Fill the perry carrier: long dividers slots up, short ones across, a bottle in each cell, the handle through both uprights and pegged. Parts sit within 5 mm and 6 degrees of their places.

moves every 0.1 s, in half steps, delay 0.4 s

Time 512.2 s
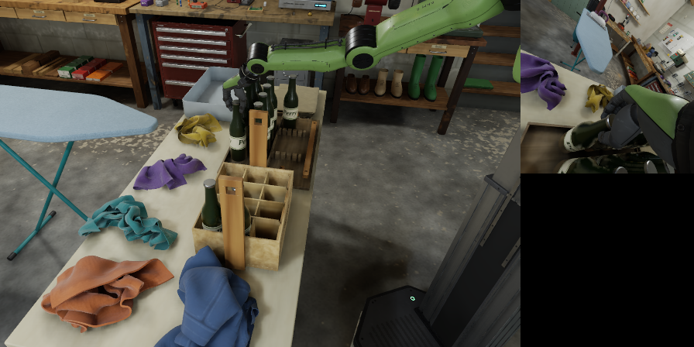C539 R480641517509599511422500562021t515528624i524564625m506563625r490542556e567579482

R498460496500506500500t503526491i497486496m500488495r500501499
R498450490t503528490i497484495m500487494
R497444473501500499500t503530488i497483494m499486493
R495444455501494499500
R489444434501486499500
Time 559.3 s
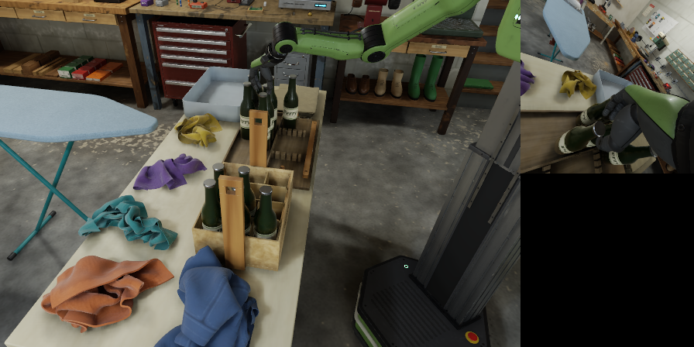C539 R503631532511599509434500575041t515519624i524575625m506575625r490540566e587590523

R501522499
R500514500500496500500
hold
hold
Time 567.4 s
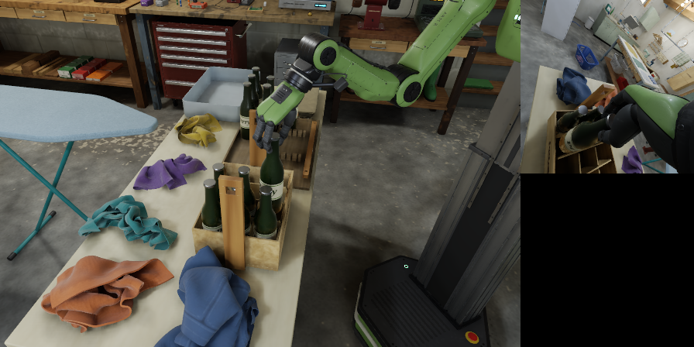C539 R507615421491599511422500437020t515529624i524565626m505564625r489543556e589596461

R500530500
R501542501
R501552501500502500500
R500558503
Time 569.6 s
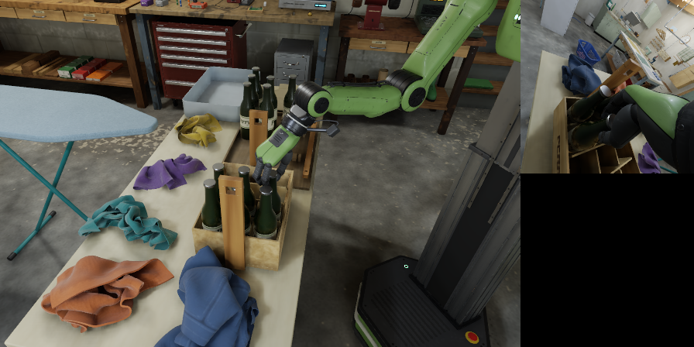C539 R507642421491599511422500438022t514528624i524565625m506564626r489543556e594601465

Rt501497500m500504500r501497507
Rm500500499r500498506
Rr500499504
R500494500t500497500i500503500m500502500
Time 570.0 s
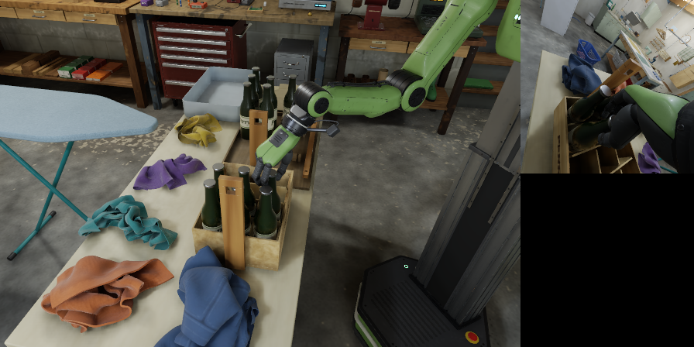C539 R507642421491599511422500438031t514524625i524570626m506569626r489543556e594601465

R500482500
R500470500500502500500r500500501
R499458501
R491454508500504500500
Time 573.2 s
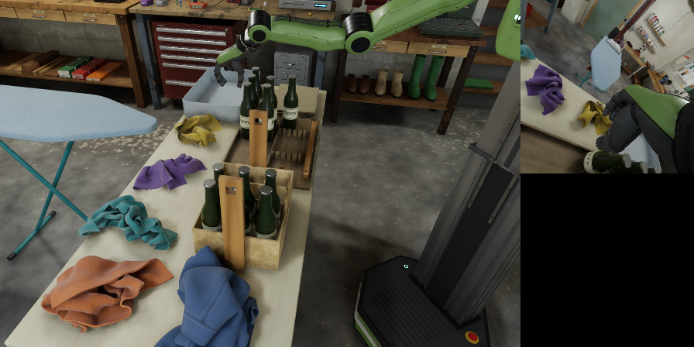C539 R477623526506598518408499538042t514518624i524575625m506575626r490540566e571578511

R521512546503512500500
R514506532503508500500
R510502519
R506502511500504500500
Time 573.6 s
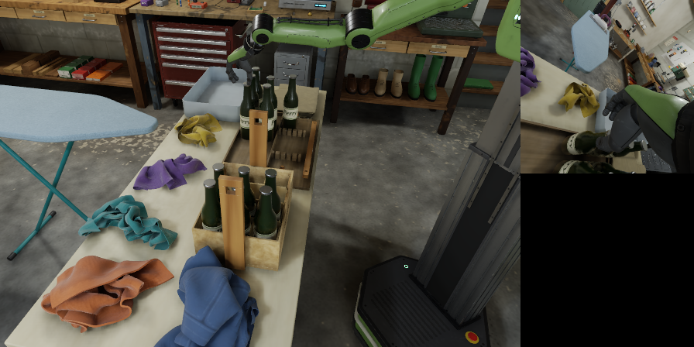C539 R484628546513597519416501554042t514518624i524575625m506575626r490540566e573577519

R504500504500502500500
hold
hold
R500500500
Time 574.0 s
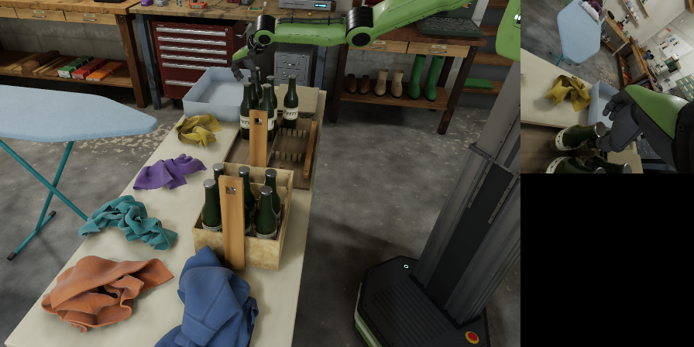C539 R488630553514597519420500560042t514518624i524575625m506575626r490540566e574577522

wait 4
R500500497
hold
R500500497
hold
hold
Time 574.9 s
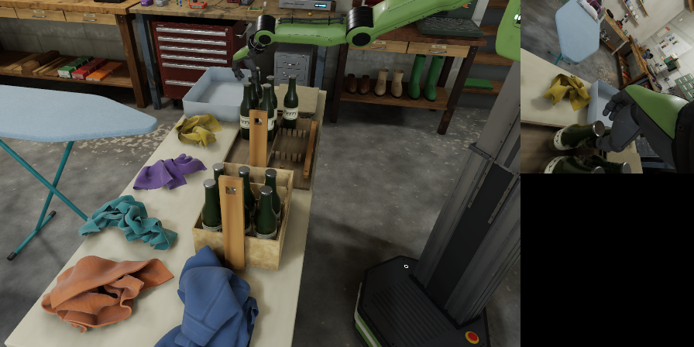C539 R488630554514597519420500560042t514518624i524575625m506575626r490540566e574577522

R500510500500498500500
R501522501501494499500
R503534500501492499500
R500538500500492500500
R500536500500492500500
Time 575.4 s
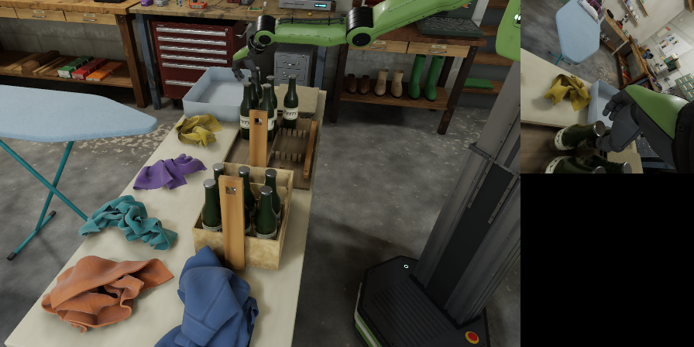C539 R488630554514597519420500560042t514518624i524575625m506575626r490540566e574577522

R499528499500494500500
R501520499500496500500
R500512500
R500506500500498500500
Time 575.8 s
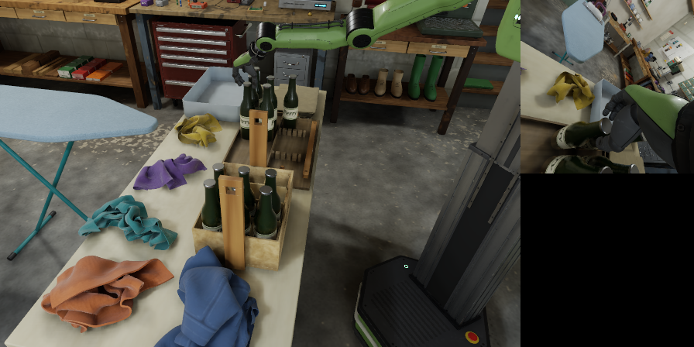C539 R488637554514597520417500557042t514518624i524575625m506575626r490540566e574578521

hold
hold
Rt501505500i500495500m500495500
Rt501506500
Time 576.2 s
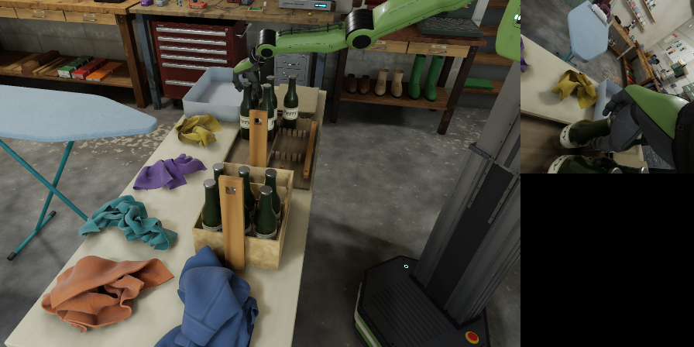C539 R488641554514597520416501554042t514518624i524575625m506575626r490540566e574578519

Rt500506500i500495500m500495500
Rt500505500i500494500m500495500
Rt500504500i500495500m500495500
Rt500504500i500494500m500494500
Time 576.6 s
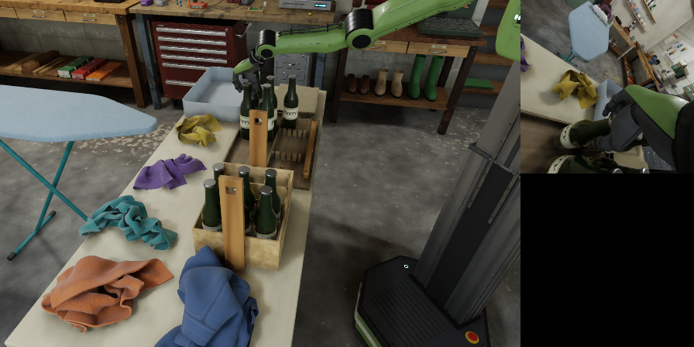C539 R488642554513597520415501553037t515521625i524573626m506572626r490540566e574578519

Rt500500499i500494500m500494500
Rt500502499i499498499m500499499
Rt501514496i499494498m500495497r500501499
Rt503527492i498490496m500491495r500500497
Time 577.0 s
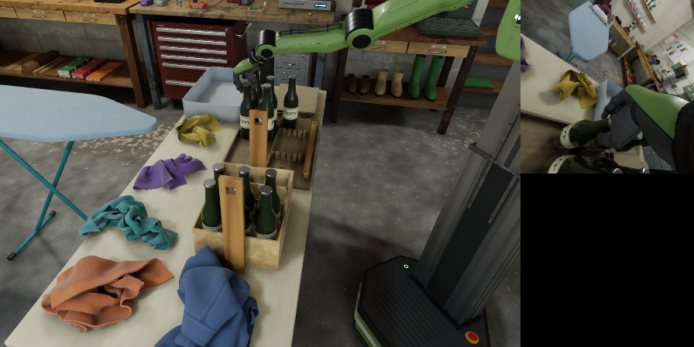C539 R488642554513597520415501553025t515526625i524567626m506566626r490540566e574578519

Rt503532488i498485495m500486494
Rr500500497
Ri497484494r500500497
hold
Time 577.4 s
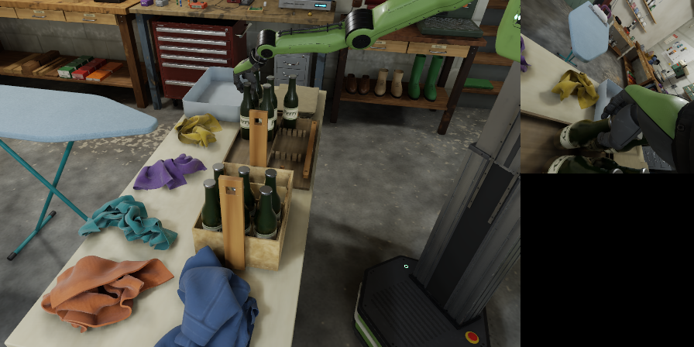C539 R488642554513597520415501553022t515527624i524565625m506564625r490540565e574578519

Rr500500497
R500496500
R500488500500502500500i498484495r500501497
R499476499501504501500
R498460496501506501500
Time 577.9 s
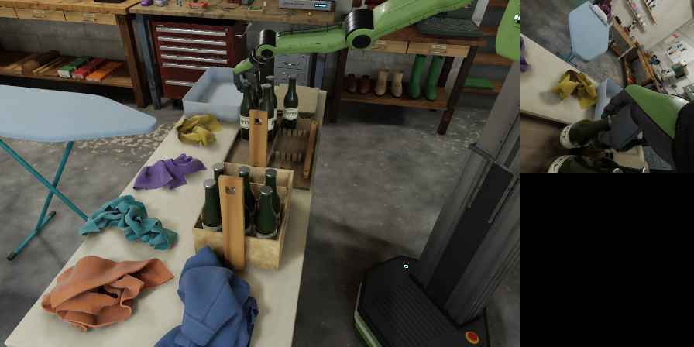C539 R488642554513597520415500553021t515529624i524565625m507564625r490540561e574578519

R499452489500506500500t503529489r500501499
R494450471499502499500
R486456450498494496500
R479464427497484495500r500501499
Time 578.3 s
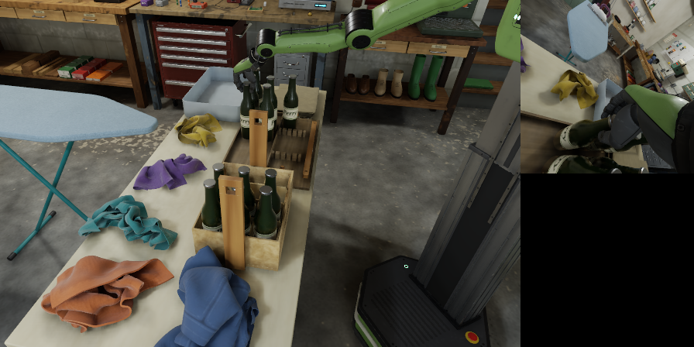C539 R488640554514597520416500554021t515529624i524565625m507564625r490541558e574578520

R477470412495480493500
R478468402495476493500
R479466401495474493500
R482466400495474493500
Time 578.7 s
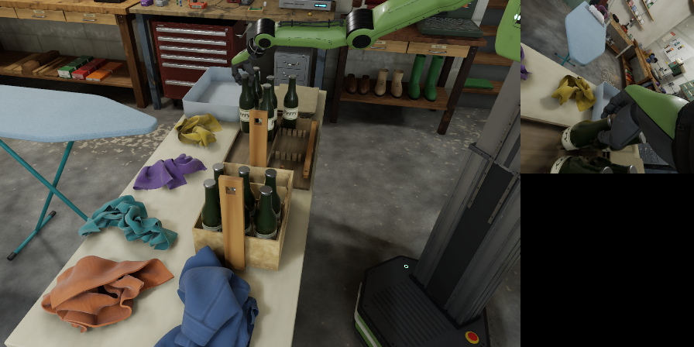C539 R487631549515597520416502555021t515529624i525565626m507564625r490542557e574578519

R483466399495472493500
R484466397496472496500
R484466397497472497500
R487466397497472497500
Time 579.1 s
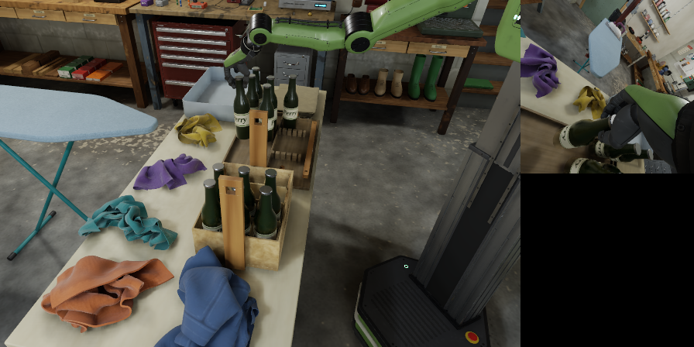C539 R482626530516597520409507540021t515529624i525565626m507564625r490543556e571578512

R489466396497470497500
R491468396497470500500
R493470394497470500500
R493476394497468503500
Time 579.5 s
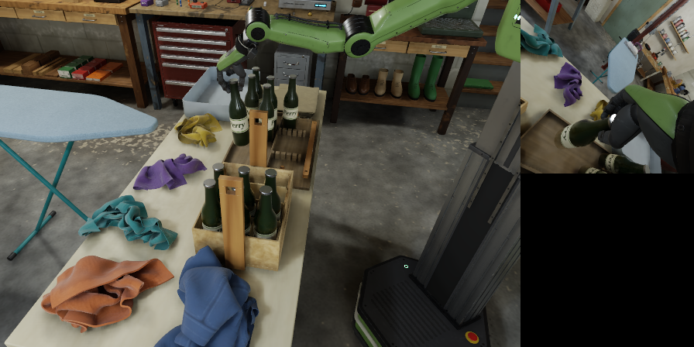C539 R479620509516597521403511521021t515529624i525565626m507564625r490543556e568578502

R496482394499466504500
R497490393499466507500
R498492394499466507500
R499498402499470507500
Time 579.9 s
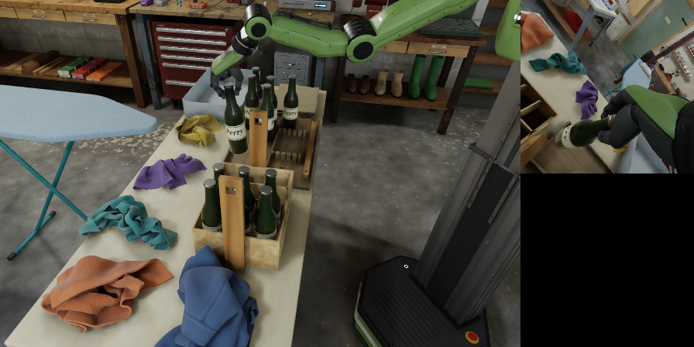C539 R477614487511597522401512499021t515529624i525565626m507564625r490543556e567578492

R501500415498474509500
R502502429500478508500
R504500442500482508500
R503498455499486507500
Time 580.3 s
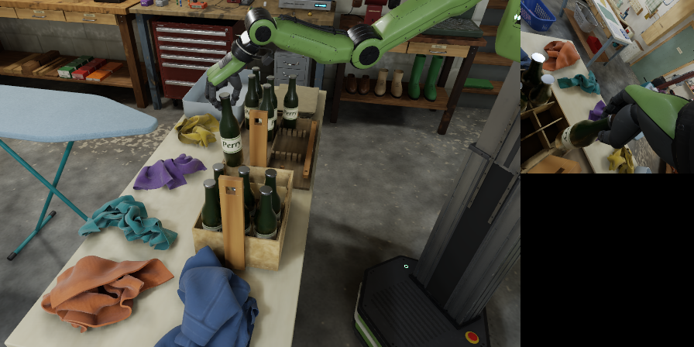C539 R476612466502597523404508475021t515529624i525565626m507564625r490543556e567578481

R504498466499490504500
R503498476500492503500
R503496484
hold
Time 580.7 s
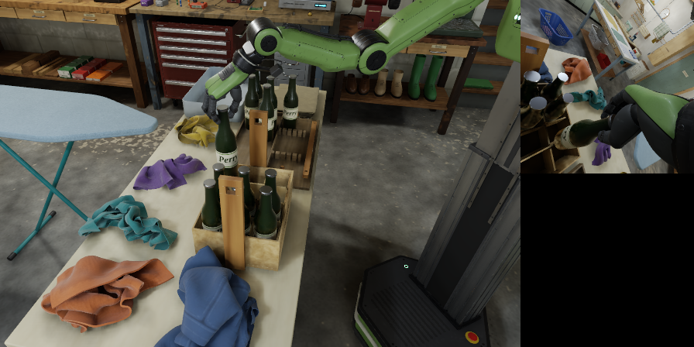C539 R476613451492597522409502459021t515529624i525565626m507564625r490543556e569580474

Rt504529489i497483494
R501496499
hold
hold
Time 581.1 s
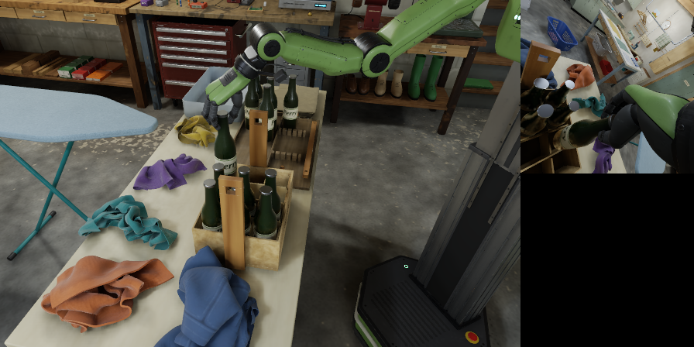C539 R476614445489597522412500453021t515529624i525565626m507564625r490543556e570580472

R501498499
R501502499500498503500
R501506499
R503510500
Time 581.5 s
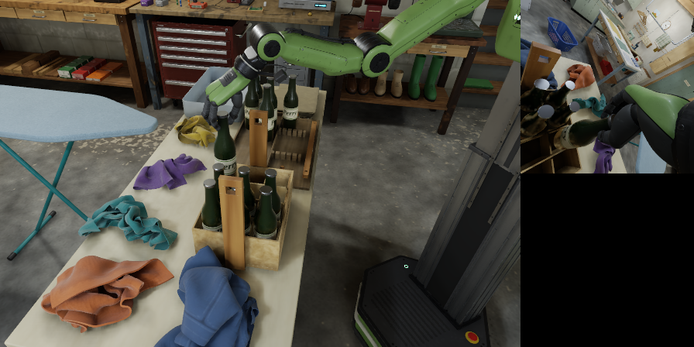C539 R476614445489597521412500453021t516529624i525565626m507564625r490543556e570580472

R503512500
R503516500
R501522499
R501530499
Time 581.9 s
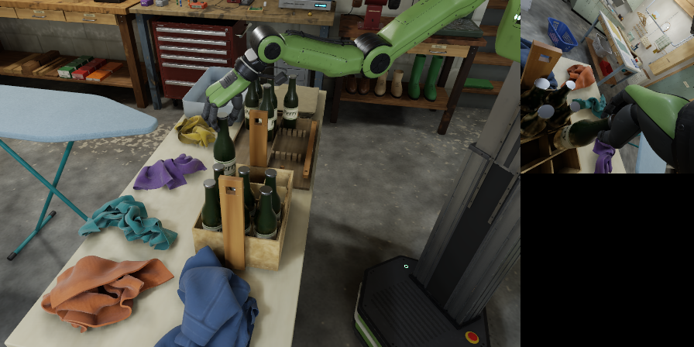C539 R476615445488597521412499453021t516529624i525565626m507564625r490543556e570581472

R503542500
R503552500500498500500
R504560498
R503556500
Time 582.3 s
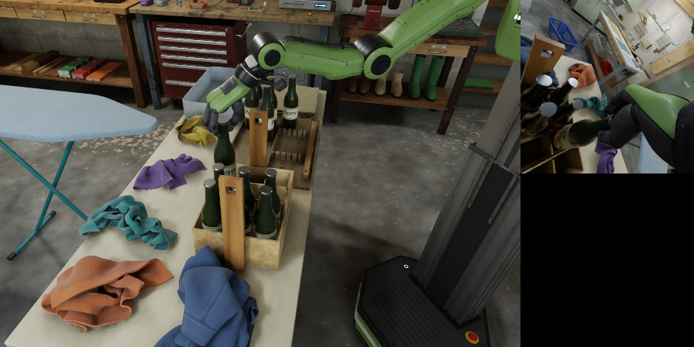C539 R476619445488597521412499453021t516529624i525565626m507564625r490543556e571581472

R503546500
R501536499500498500500
R501524499
R501516499
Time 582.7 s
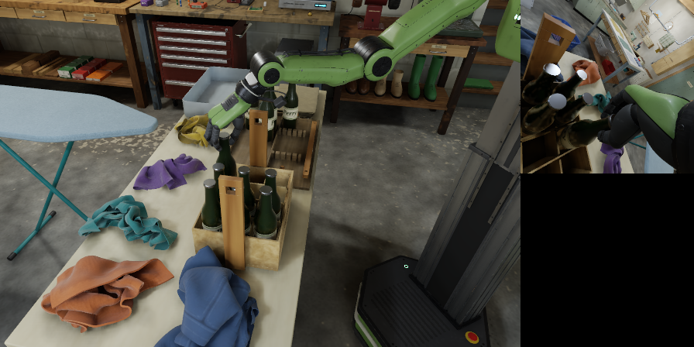C539 R476631445488597521412500452021t516529624i525565626m507564625r490543556e572582472

R503510500
hold
R500498500
hold
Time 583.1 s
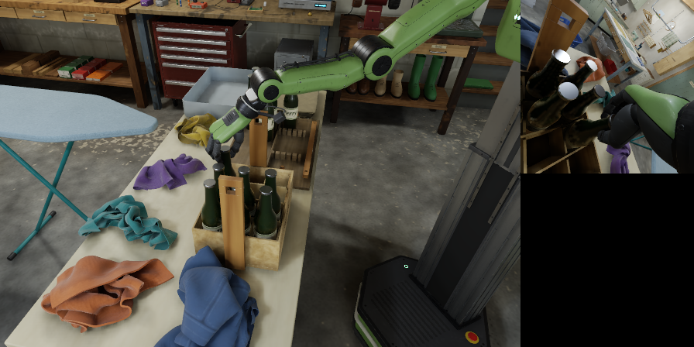C539 R476640445488597521413500451021t516529624i525565626m507564625r490543556e571581471

hold
R503496500
hold
hold
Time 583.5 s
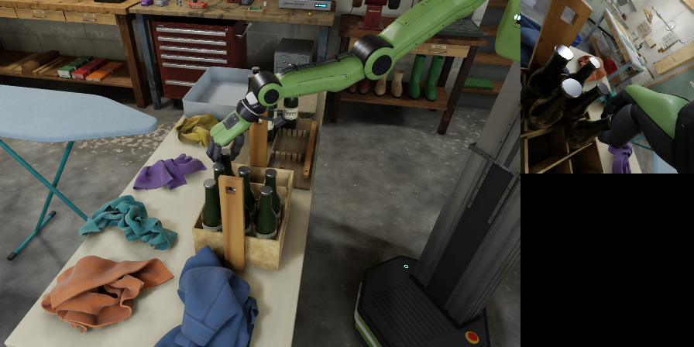C539 R476642445488597521413500451021t516529624i525565626m507564625r490543556e571581471

R500500500t502522493i498487496m499489496
Rt501508498i499496499m500496499
Rt500499500i500501500m500501500
Rt500498500i500502500m500502500
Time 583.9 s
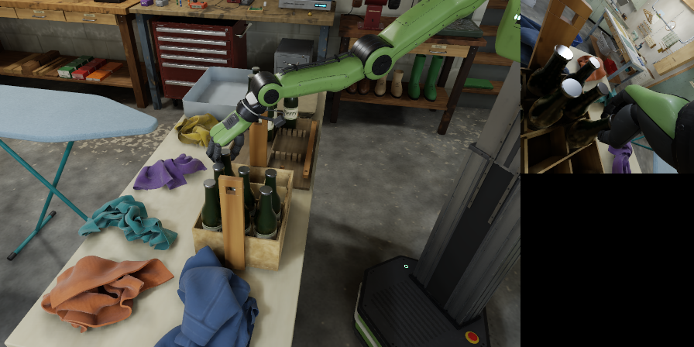C539 R477642445488597521413500451021t516529624i525565626m507564625r490543556e571581471

Rt500498500i500503500m500503500
Rt500497500i500504500m500504500
Rt500495500i499505500m500506500r500498504
Rr500497506
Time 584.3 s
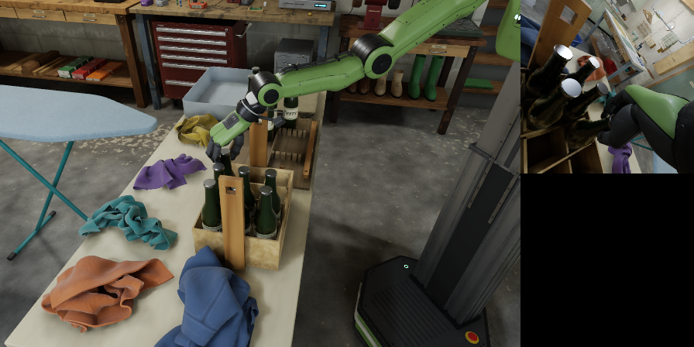C539 R476642445488597521413500451025t516526624i525567626m507566626r490543556e570581471

R501500499t499498500r500498508
hold
R500498500t500497500i500503500m500503500r500500504
R500490500t500497500
R500478500
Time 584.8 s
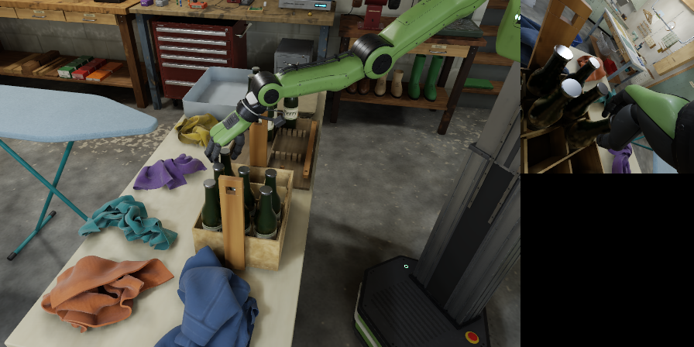C539 R476642445488597521413500451035t516522624i524572626m507571626r490541559e570581471

R501466501500502500500
R500458506
R498454514499508499500
R496452529497514497500
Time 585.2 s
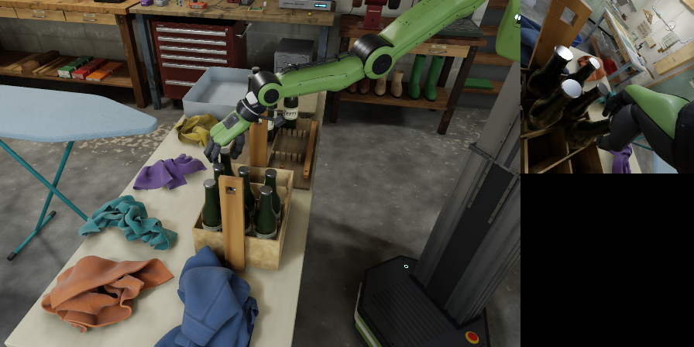C539 R477641445488597521413500451040t515519624i524574626m507574626r490540566e571581471

R494460548494520497500
R495468565494526497500
R500476581494532495500
R503480589495534493500
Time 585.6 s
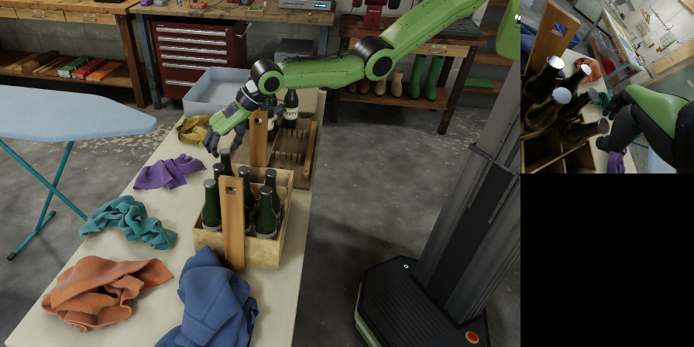C539 R476633446489597521412500453042t515518624i524575626m507575626r490540566e571582472

R508486590495536493500
R512488591497536495500
R516494593497536495500
R521498594498536493500
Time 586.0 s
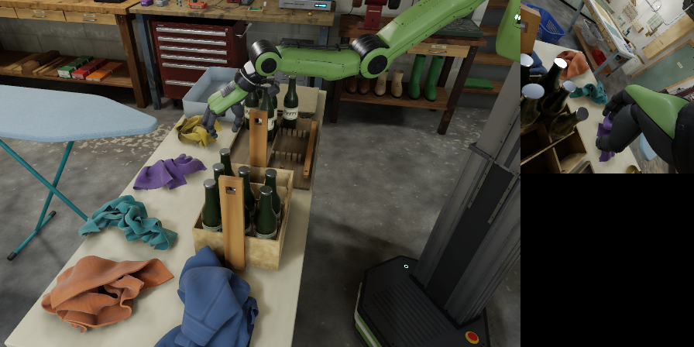C539 R476626458495598519405500470042t515518624i524575626m507575626r490540566e571583479

R524500594500536494500
R525502595501536496500
R528502595501536496500
R529502593503536497500
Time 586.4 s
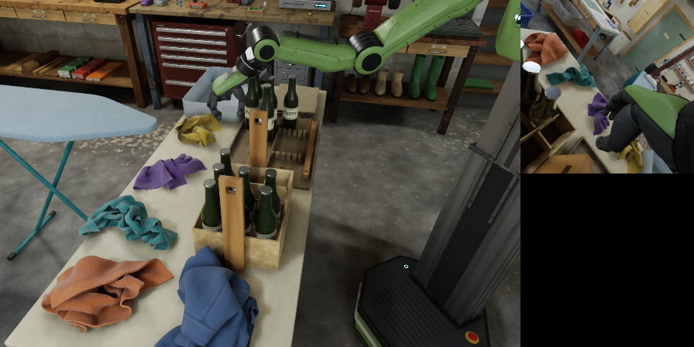C539 R478624477503599516400504496042t515518624i524575626m507575626r490540566e571584489

R532504593503536497500
R533504592504536498500
R535504590504536498500
R536504589506536500500
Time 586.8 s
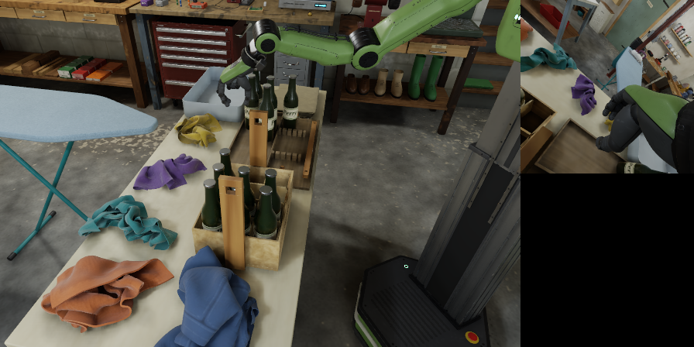C539 R483624497511598514403508522042t515518624i524575626m507575626r490540566e573585500

R539506589506536500500
R540506587507536501500
R542508586507536501500
R544510583507536501500
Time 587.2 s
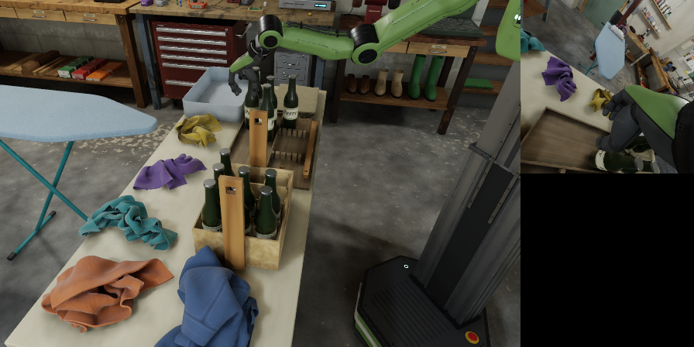C539 R489625516515598512412508547042t515518624i524575626m507575626r490540566e576586510

R541512571507532501500
R536512559507526501500
R531512544506520500500
R523510531504514498500
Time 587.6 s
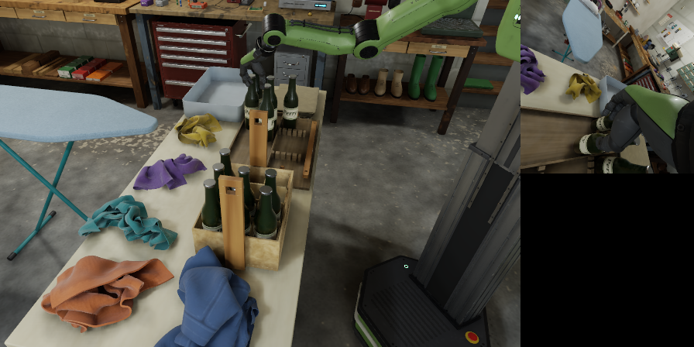C539 R497626534518598512427505569042t515518624i524575626m507575626r490540566e580585520

R515506519503508500500
R509502511503506500500
hold
R501500501
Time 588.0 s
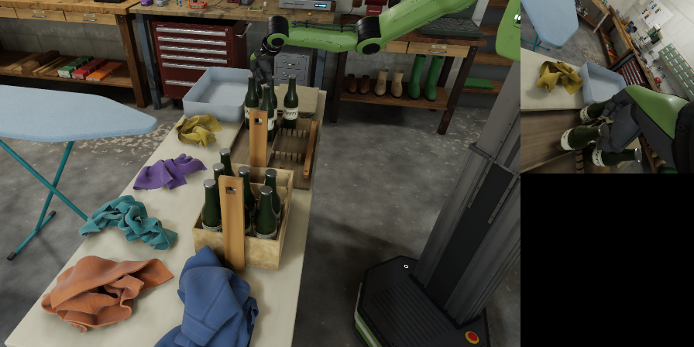C539 R504629547519597512443501582042t515518624i524575626m507575626r490540566e584585527

hold
hold
hold
hold
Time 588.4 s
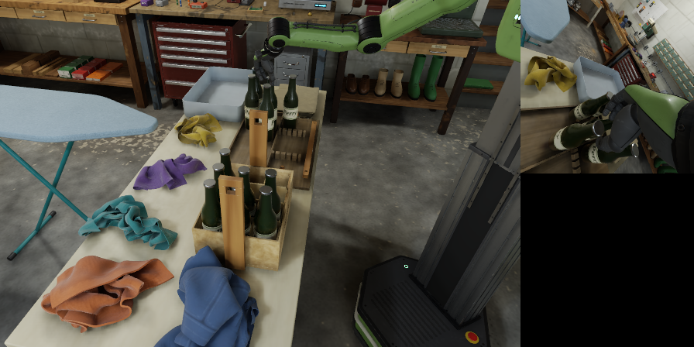C539 R506630550520597513447500585042t515518624i524575626m507575626r490540566e585584528

R500500500500500500500
hold
R499500499
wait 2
R500510500500496500500
R500520497500492500500
R501534499500490500500
R500540497500488500500
R500538500500488500500
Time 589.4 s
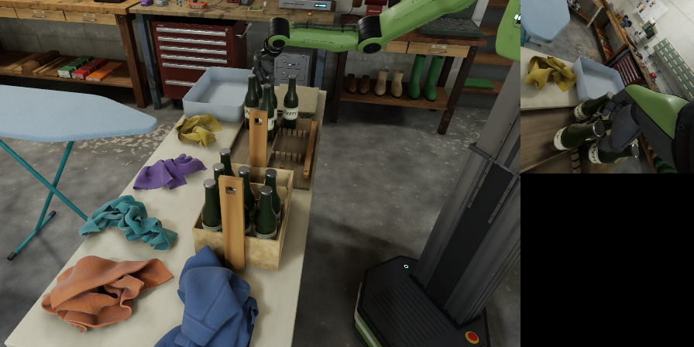C539 R506630550520597513446500584042t515518624i524575626m507575626r490540566e584584528

R500530500500490500500
R500520500500494500500
R501512499500496500500
R500506497
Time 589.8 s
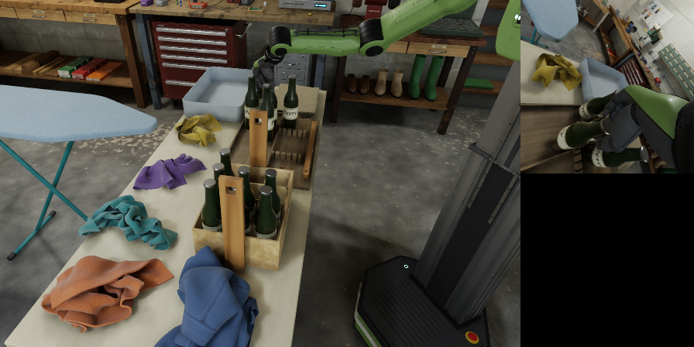C539 R506637550519597514440500580042t515518624i524575626m507575626r490540566e586586527

R499502499500498500500
R500500500
Rt500505500i500495500m500495500
Rt500506500i500494500m500494500
